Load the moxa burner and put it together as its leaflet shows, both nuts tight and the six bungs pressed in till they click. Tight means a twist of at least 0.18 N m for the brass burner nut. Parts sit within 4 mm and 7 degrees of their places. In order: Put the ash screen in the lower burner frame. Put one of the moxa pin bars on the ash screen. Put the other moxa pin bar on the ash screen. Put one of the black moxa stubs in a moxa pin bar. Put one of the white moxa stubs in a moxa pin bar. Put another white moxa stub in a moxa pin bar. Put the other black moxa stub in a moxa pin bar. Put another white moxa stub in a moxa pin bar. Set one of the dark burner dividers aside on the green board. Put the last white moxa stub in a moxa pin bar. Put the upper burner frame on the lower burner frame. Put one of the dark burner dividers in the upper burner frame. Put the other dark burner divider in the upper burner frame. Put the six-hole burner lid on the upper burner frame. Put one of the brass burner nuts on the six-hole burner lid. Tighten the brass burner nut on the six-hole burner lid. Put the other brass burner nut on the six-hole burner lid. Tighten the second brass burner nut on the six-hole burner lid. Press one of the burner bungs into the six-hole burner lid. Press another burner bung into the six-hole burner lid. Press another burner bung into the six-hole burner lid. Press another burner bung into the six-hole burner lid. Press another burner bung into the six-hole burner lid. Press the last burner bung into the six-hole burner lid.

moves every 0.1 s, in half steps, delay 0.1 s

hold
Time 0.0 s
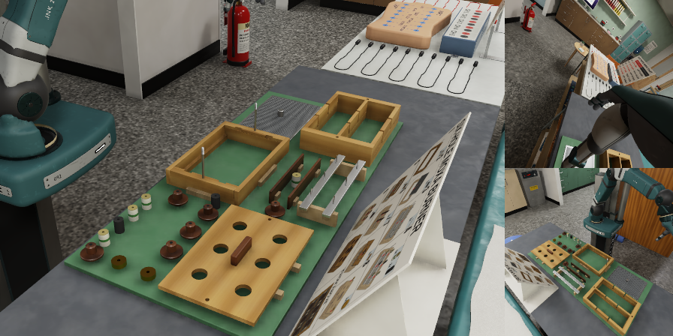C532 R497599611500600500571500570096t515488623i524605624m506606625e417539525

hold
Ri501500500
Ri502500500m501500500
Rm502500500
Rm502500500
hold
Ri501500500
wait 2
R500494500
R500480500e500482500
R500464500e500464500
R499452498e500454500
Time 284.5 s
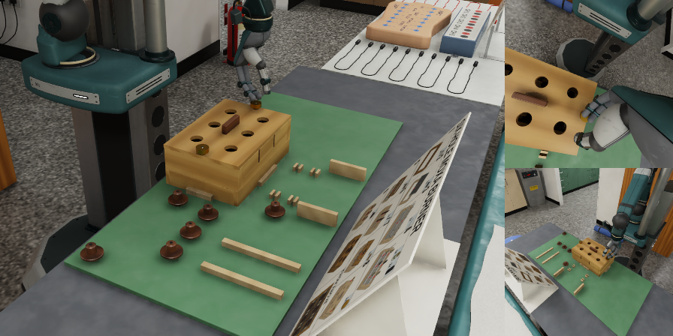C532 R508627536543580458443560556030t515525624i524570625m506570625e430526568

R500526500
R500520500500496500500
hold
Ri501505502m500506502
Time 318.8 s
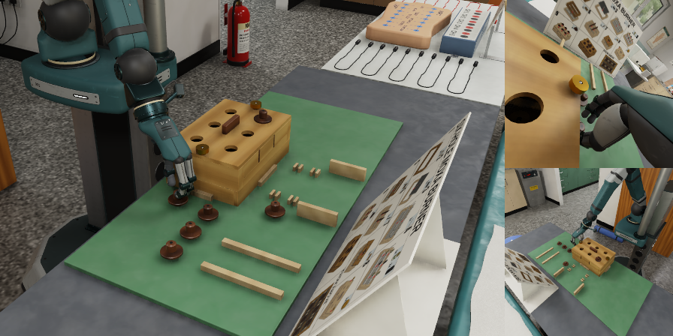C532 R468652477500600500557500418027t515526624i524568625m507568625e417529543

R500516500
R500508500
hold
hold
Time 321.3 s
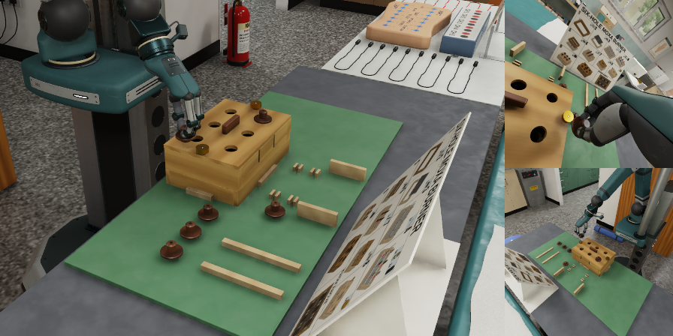C532 R472623488501600499564499423011t515535624i523561625m506560626e405519562

R543500600502476501500
R544502602502476499500
R544504604502474499500
R547506606502474499500
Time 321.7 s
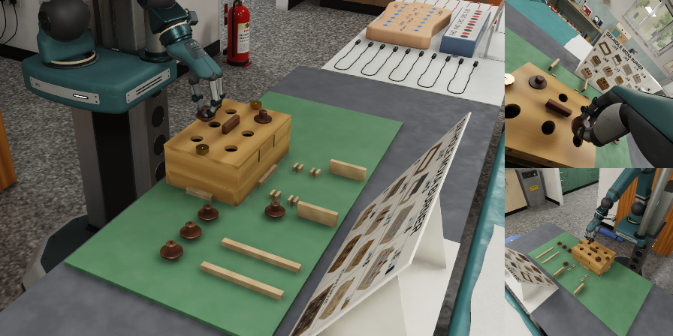C532 R481623509500600499577500436011t515535624i524561625m506560625e403518570

R546510604502474499500
R543518598502474499500
R533526578502480499500
R525530553502488499500
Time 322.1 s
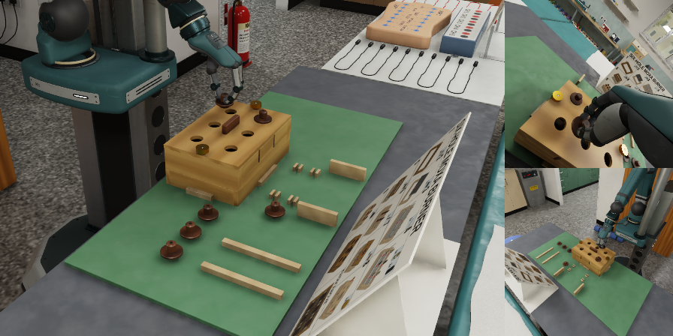C532 R489626529500600500587500452011t515534624i524561625m506560625e402517573

R514522529502494499500
Rt499506498i499498499
Rt499505499i499498500
hold
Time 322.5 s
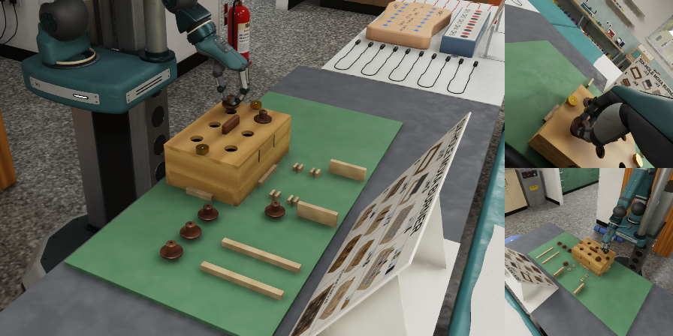C532 R491629534500600500589500455011t515534624i524561625m506560625e405518573

Rm501497499
hold
R500504500498498499500
R499512498497498495500
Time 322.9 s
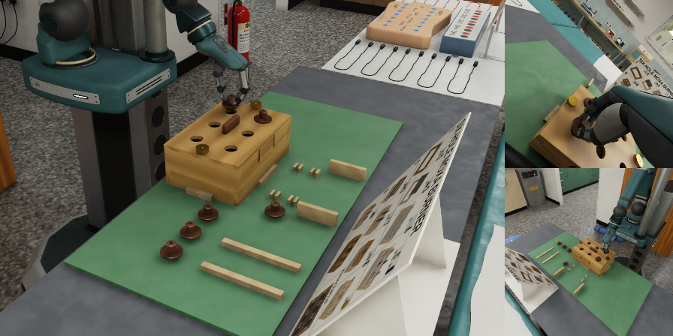C532 R492629534500600500589500455011t515534625i524561625m507560626e405518573

R499516498497498495500
R498518501
R498516501
R500514500
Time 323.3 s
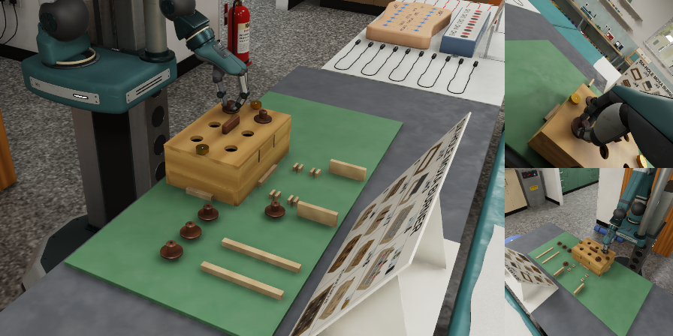C532 R492633534502600498590497456011t515534625i524561625m507560626e407518572

R500514500500500500500t500506498
R500516500t500507498i500498499m499496498
R500516500t501508498i500497499
R500516500
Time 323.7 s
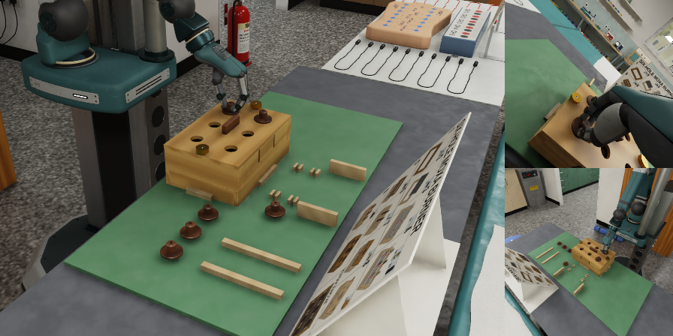C532 R492633534503600498590497456011t514534624i524560625m506560625e408518571

R500512500t502508498
R500506500
R500500500
R500496500
R500494500
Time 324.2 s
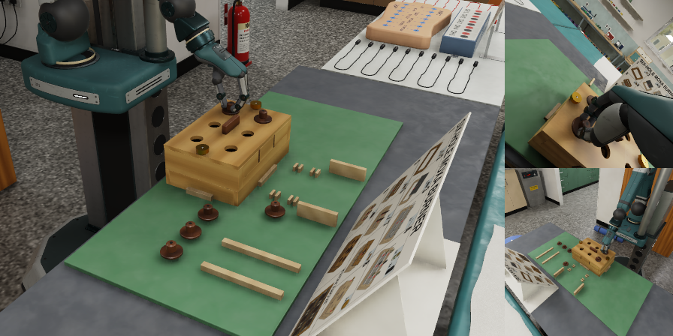C532 R491633534502600498590497456011t514534624i524560625m506560625e408518571

hold
hold
hold
R500494500t500504499i499499499m500498499
R499490498t500501500i500501500m500500501
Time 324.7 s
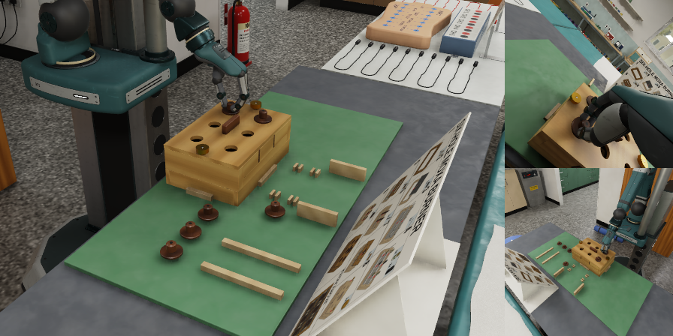C532 R491633534502600498590497456011t515534624i524560625m506560625e408518572

R498476486500504500500t500498500i500502500m500502500
R496464470500508500500t500496500i500504500m500504500
R492470440500514500500t500492499i500506500m500507499
R489482412501520502500t500493500
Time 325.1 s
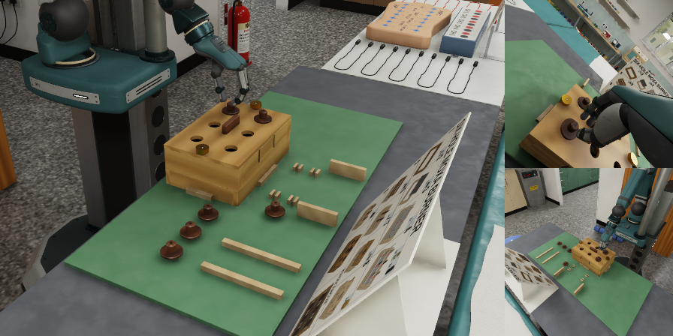C532 R491627529503600498588497453017t514531624i524563625m506563626e405518572

R486492394501524502500t501496500
R485498388501524502500
R484500386501524502500
R484502384500522500500
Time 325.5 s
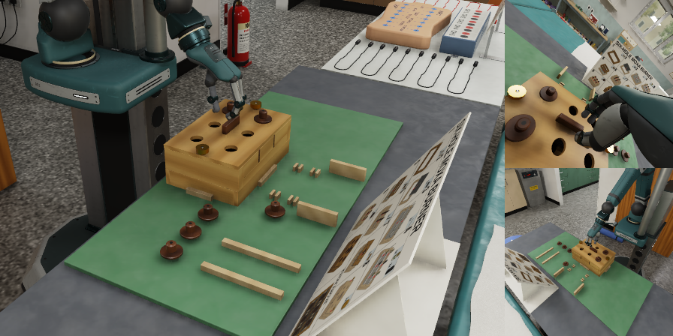C532 R489626508501600499579498438026t515526624i524567625m506567625e408519567

R482506385500522500500
R480512387501520502500
R483524391500518500500
R483540397500516500500
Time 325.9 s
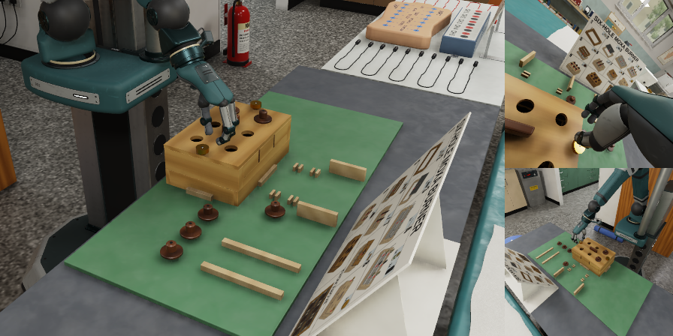C532 R486627484500600500568500427027t515526624i524567625m506568625e414522556

R485560413500512500500
R488576433498510501500
R491572459
R493558483
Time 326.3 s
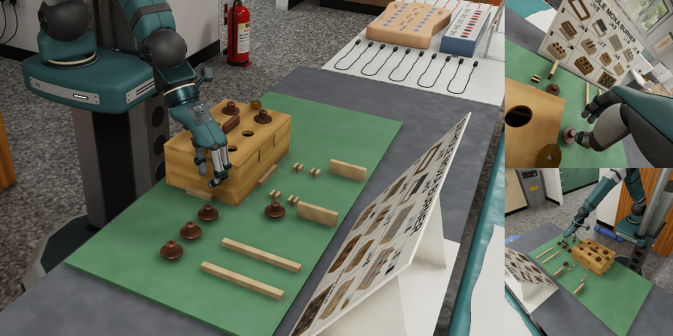C532 R484641468500600501561501421027t515526624i524568625m506568625e421530543

R495532495
R498512499500500500500
hold
hold
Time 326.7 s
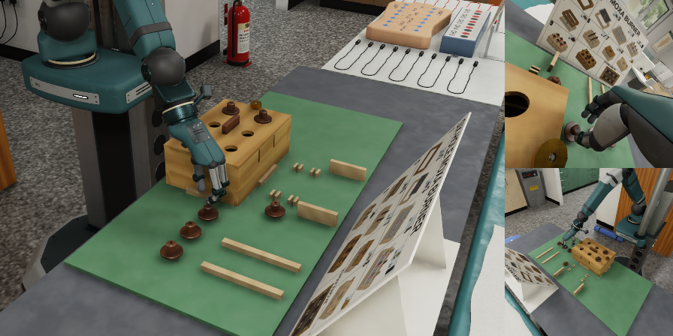C532 R484646466500600500561500421027t515526624i524568625m506568625e423534538

R499522498
R499542496
R499542496
R500528500
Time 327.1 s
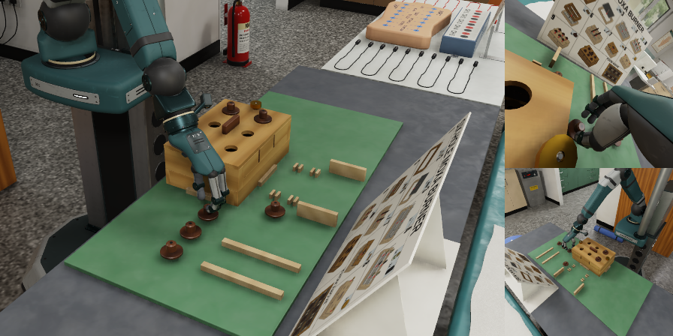C532 R484652466500600500561500421027t515526624i524568625m506568625e425536536

R499514502
hold
hold
R500498500t500505500i500495500m500496500
hold
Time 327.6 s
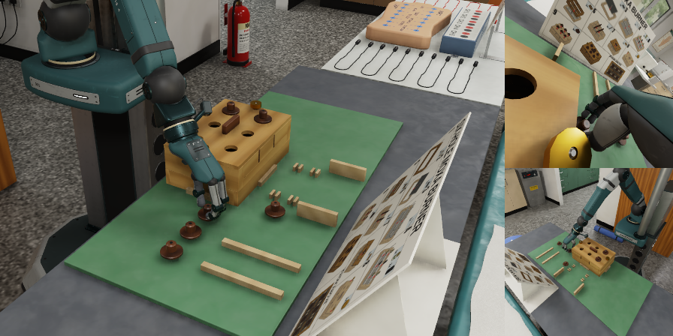C532 R483655466500600500561500421027t515526624i524568625m506568625e426538534

Rt500505500i500495500m500496500
Rt500504500i500495500m500496500
Rt500504500i500495500m500496500
Rt500504500i500495500m500496500
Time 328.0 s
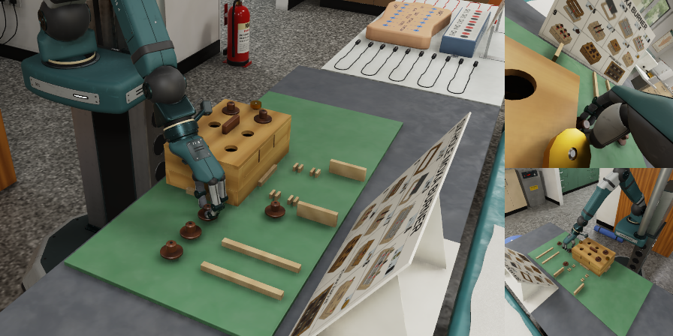C532 R484655466500600500561500421016t515532624i524562625m506563625e426538534

Rt500499500i499500500m500495500
Rt500502500i499498500m501500500
Rt500506498i499497499m500499499
Rt500507498
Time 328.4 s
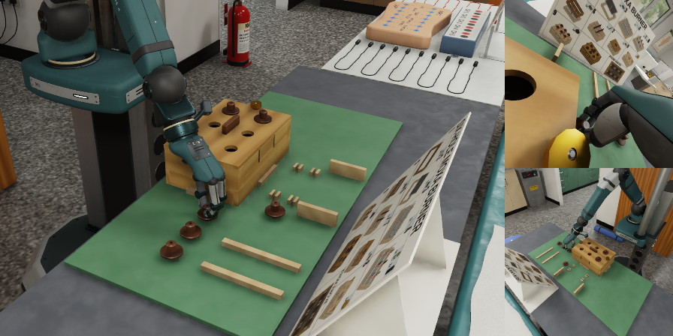C532 R484655466500600500561500421013t515532625i524560626m506559626e426538534

R500496500t500507498i500496499m500497499
R500476500
R499452498t501506499
R498428501
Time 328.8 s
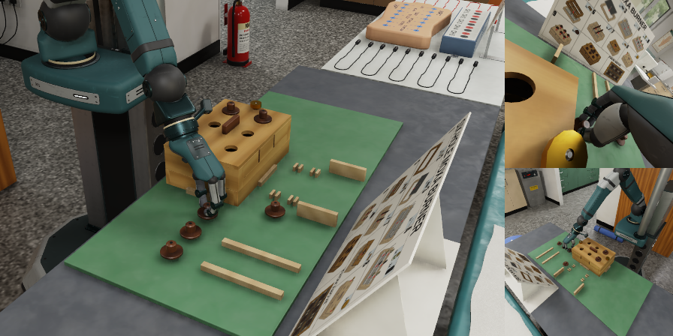C532 R484653466500600500561500421011t515533624i524559626m507560625e425537535

R501412502
R504414509
R507424519500496500500
R515448540500492500500
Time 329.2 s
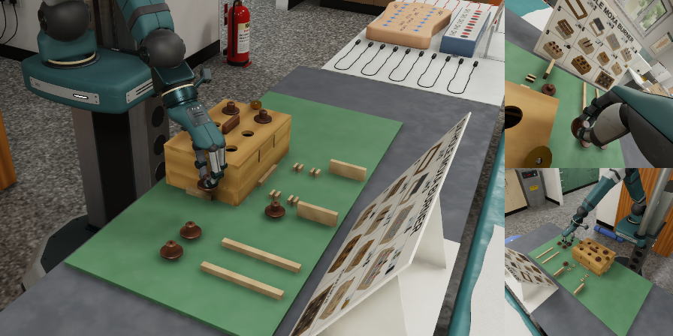C532 R484636467500600500561500421011t515533625i524559626m507560625e420530543

R525470562500488500500
R533486578500486500500
R538496589502482499500
R539500593502482501500
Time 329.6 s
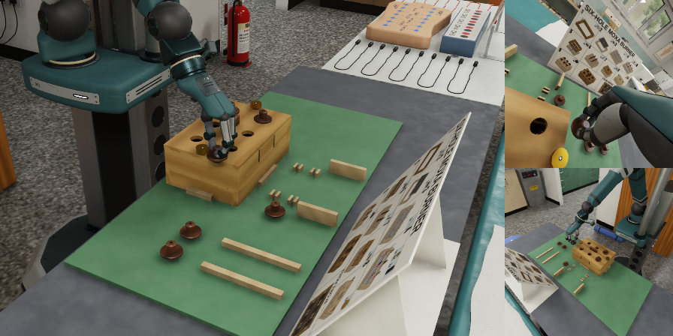C532 R489628478500600499567499426011t515533625i524559626m507560625e417525551

R540502595502480499500t502508498i499496499
R539502593500480500500i499495498m499496498
R538502587500482500500t502509497
R531506570502486499500
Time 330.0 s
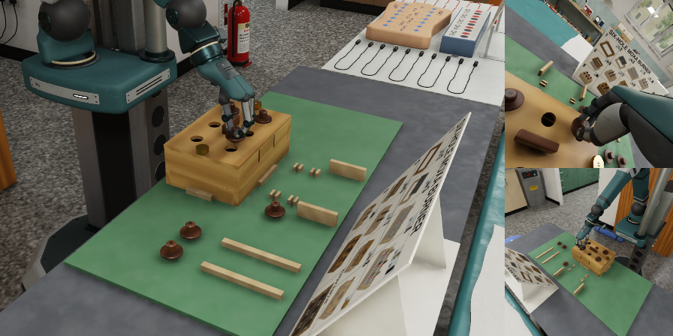C532 R496628498500600500577500437011t516534625i524559626m506560625e417523558

R522506550502490499500
R513504527500494500500t501508498
hold
hold
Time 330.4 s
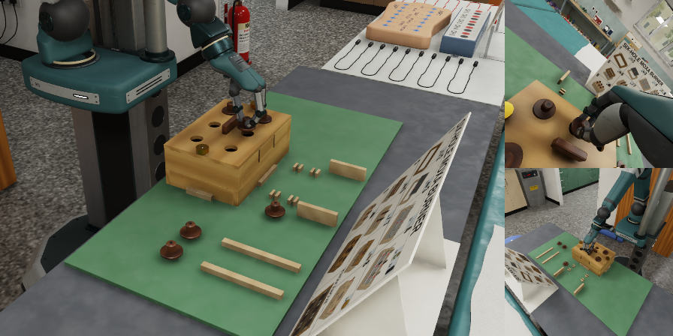C532 R501629508500600500582500443010t516534624i525559626m506559625e418522561

R501500502
hold
R501506502502502499500
R502512499501502498500
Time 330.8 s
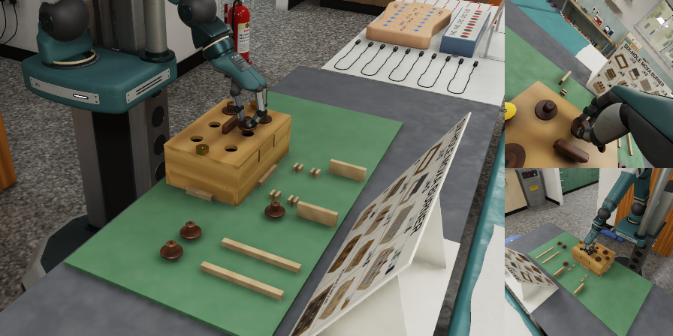C532 R501629509500600500582500443010t516534624i525559626m506559625e418522561

R502516499
R500516500
R498516501
R498516501
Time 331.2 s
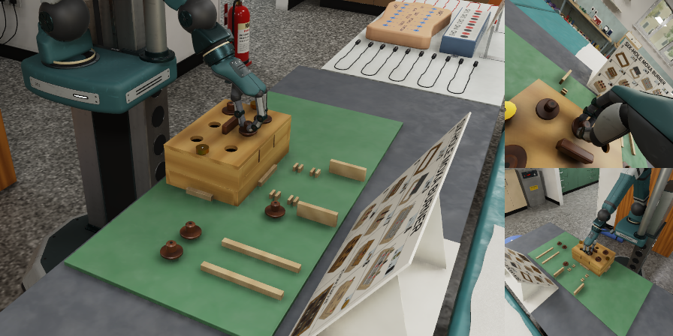C532 R502632509501600500582499442010t515534624i525558625m506559625e419523560

R500514500
R500514500
R500514500
hold
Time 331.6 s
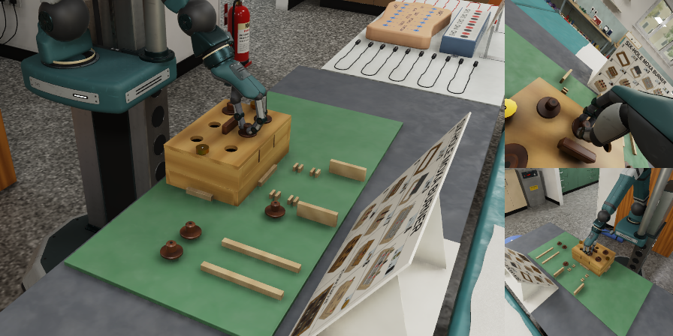C532 R502633509501600500582499442010t515534624i525558625m506559625e420524560

R500506500
R500500500
R500496500
R500492500
hold
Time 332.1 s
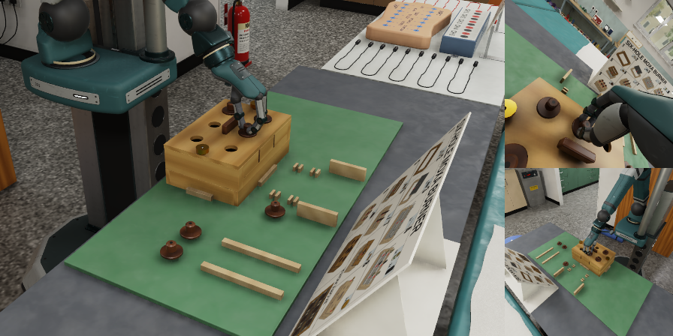C532 R501633509501600501582500442010t515534624i525558625m506559625e420524560

hold
hold
R500494500t500504499i499498500m500498500
R498490499t500501500i500501500m500499500
R493480489500504500500t500498500i500502500m500502500
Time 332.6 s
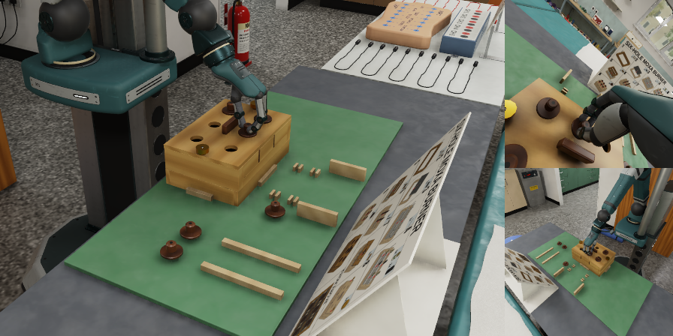C532 R502633509501600500582499442010t515534625i524558625m506560625e420523560

R487474474500508500500t500496500i500504500m500504500
R475482447500512500500t500492500i500509500m500508500
R465492422500516500500i500508500
R459498409501520502500t500496500
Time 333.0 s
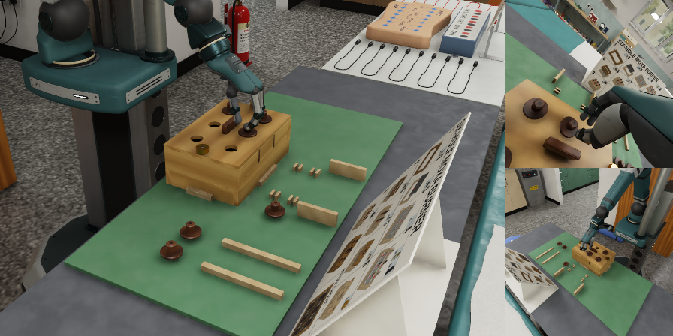C532 R499628503501600500579499438019t515530625i525563626m506564626e417523560

R456500404500520500500i499501500m501501500
R453500403498520501500
R453500401498520501500
R453500401500520500500
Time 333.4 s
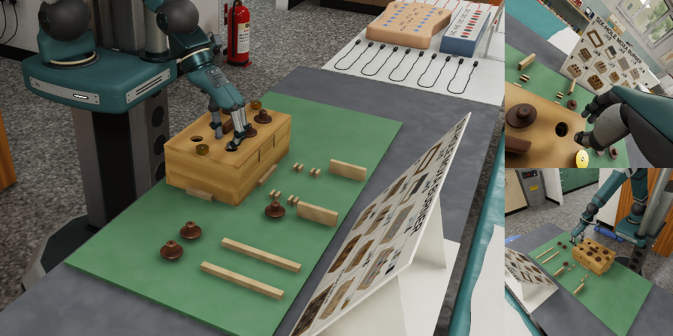C532 R490628483501600500569500427027t515526625i524568626m506568625e417525553

R453500401500518500500
R451504401499516502500
R451510401498516501500
R453520403498516501500
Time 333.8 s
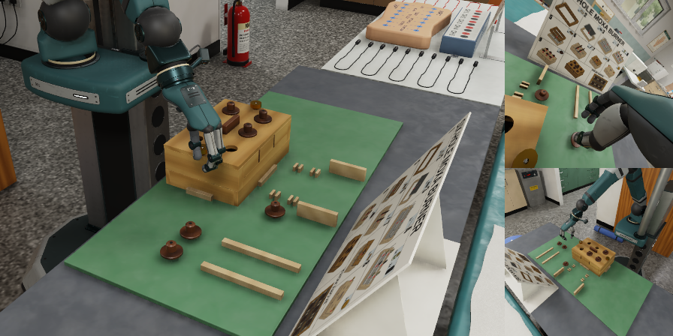C532 R481628463500600501558500418027t515526625i524568626m507568625e417528544

R455532408498514501500
R461550423500512500500
R470566440500510500500
R482564463
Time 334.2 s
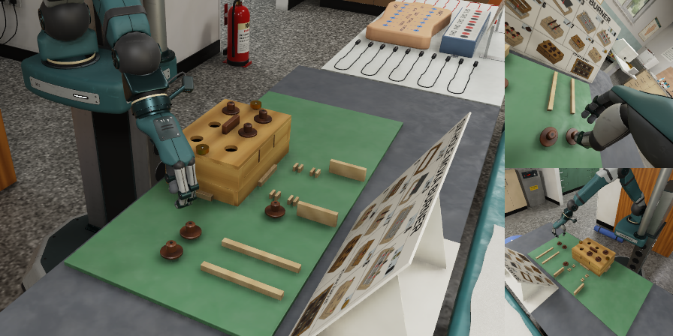C532 R472635444500600501549501413027t515526625i524568626m507568625e418536532

R490552484
R495528497498500499500
hold
hold
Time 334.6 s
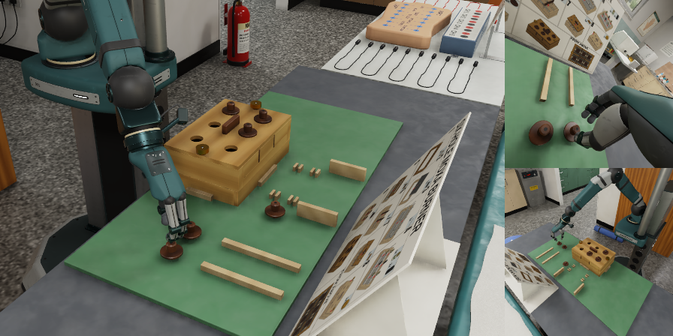C532 R470646439500600500546500411027t515526625i524568626m507568625e420542526

R500500500500500500500
R499504498
R499522498
R499540496
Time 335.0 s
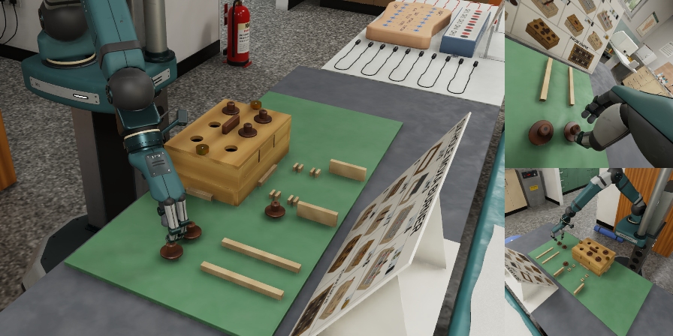C532 R470647439500600500546500411027t515526625i524568626m507568625e420542525

R501540498
R500530500
hold
R500504500
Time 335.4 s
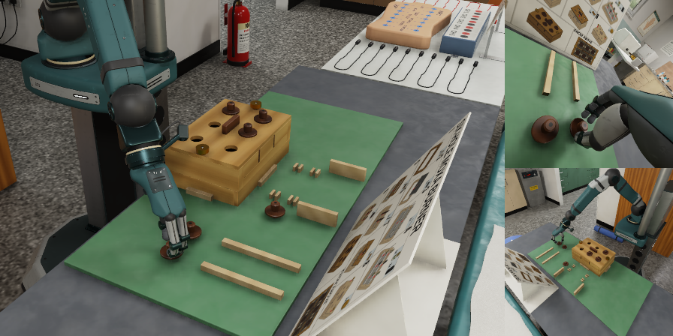C532 R470654438500600500546500411027t515526625i524568626m507568625e421546522

R500500500
Rt500506500i500494500m500495500
hold
Rt500506500i500494500m500495500
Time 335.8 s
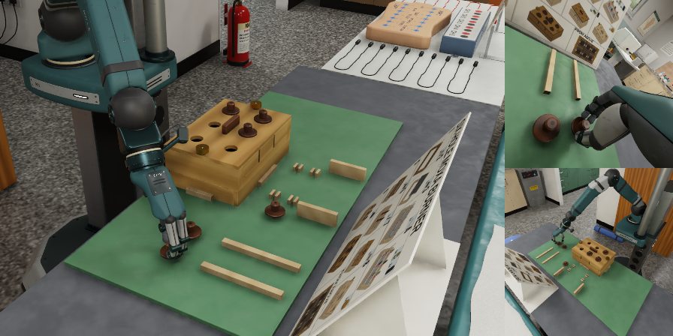C532 R470655438500600500546500411022t515528625i524565626m507565625e422546522

Rt500506500i500494500m500495500
Rt500505500i500494500m500495500
Rt500501500i500498500m500495500
Rt500504499i500497499m500499499
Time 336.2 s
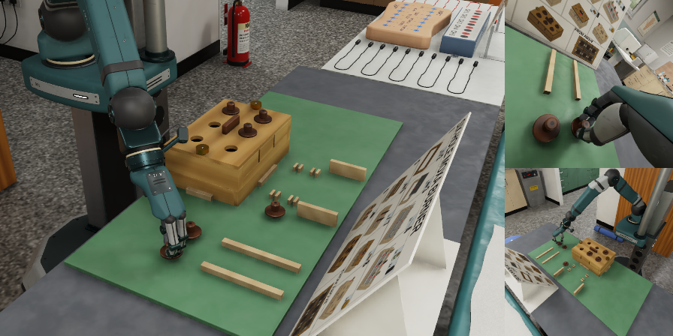C532 R470655438500600500546500411012t515533625i524559626m507560626e421546522

Rt501509497i499496498m500498498
hold
Rt501507498
R500486500
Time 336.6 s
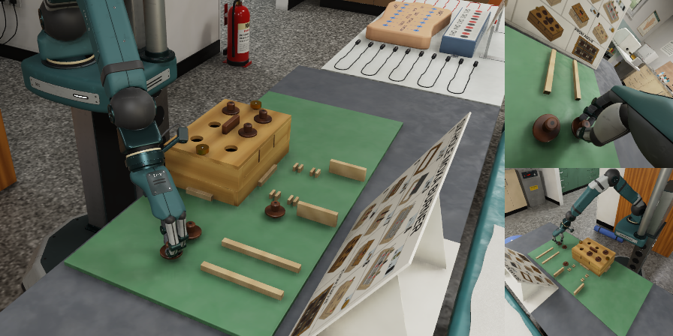C532 R470655438500600500546500411011t515534625i524559626m507561625e421546522

R500460500m499497499
R502432506
R503412518500498500500
R505406534500496500500t500507498m500497499
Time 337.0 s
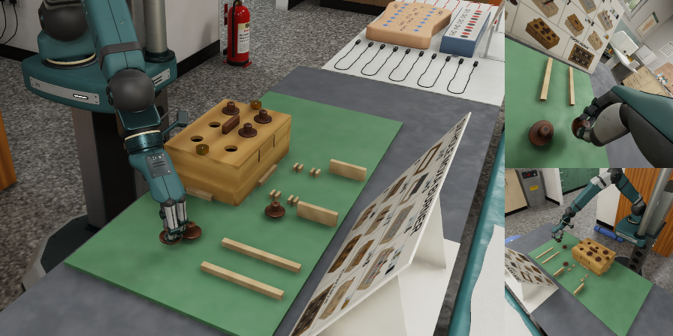C532 R470644439500600500546500411011t515534625i524559626m506560625e420542525

R508410552500494500500i499495499
R512426569501492502500t501508498m500496499
R515444587502490501500
R518464599502488501500i499495498
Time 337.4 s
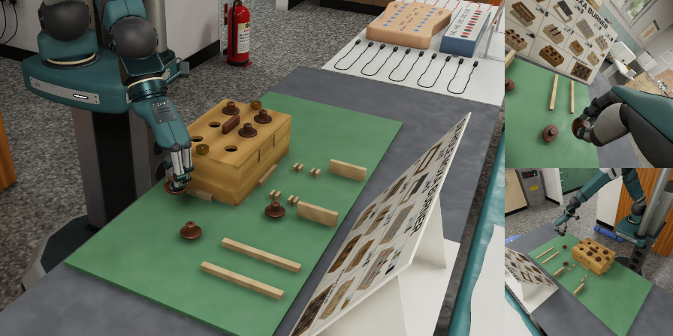C532 R472627451500600500551500414011t515534625i524559626m506560625e415531538

R519480605500486500500
R520492606500484500500
R520498608502484501500
R520502608502482501500
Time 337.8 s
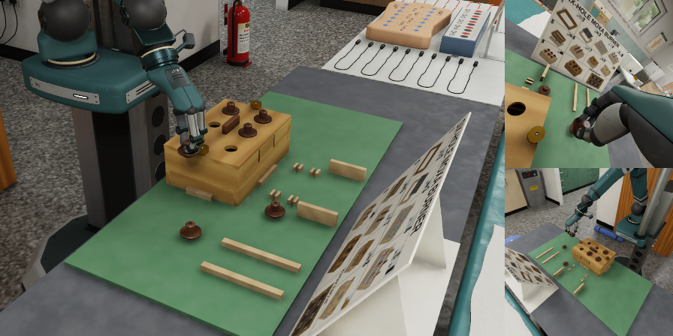C532 R475623473500600499560499420011t515534625i524559625m506560625e411523553

R521502610502482499500
R521502610502482499500
R523500610502480499500
R523504610502478499500
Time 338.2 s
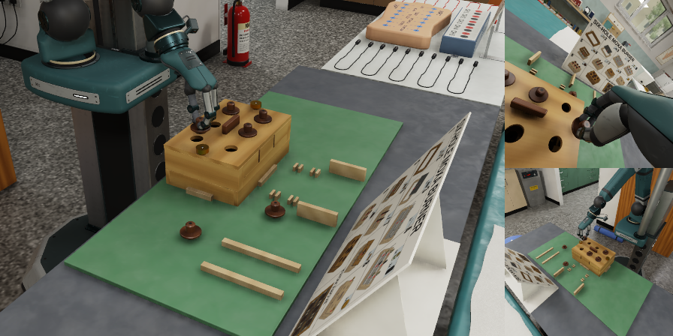C532 R479623496500600499570499429011t515534625i524559625m506560625e406519564

R522512606502478499500
R519522586502482499500
R513534559502488499500
R508530531502494499500
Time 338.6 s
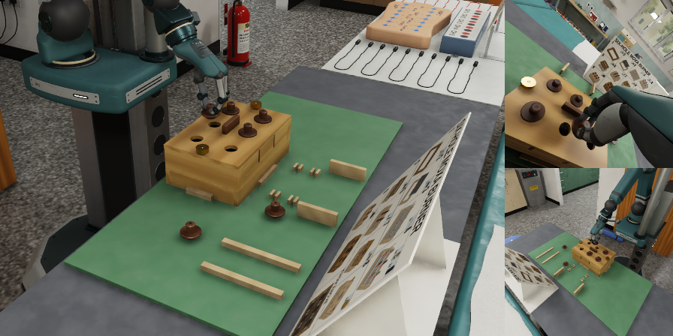C532 R482626515500600500580499440011t515534625i524559625m506560625e403517571

R506516515
hold
hold
hold
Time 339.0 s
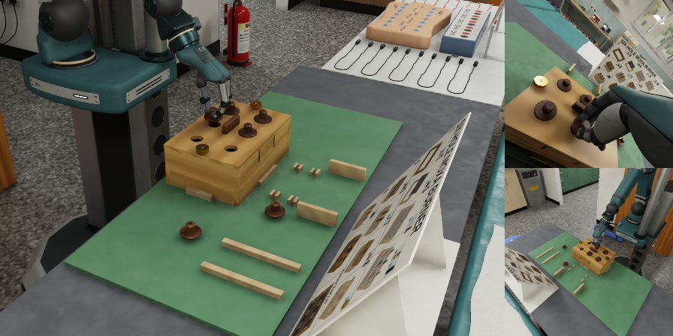C532 R483629518500600500581500441011t515534625i524559625m506560625e404518570

R502504499499496502500
R504510499497494503500
R504516499
R502520499
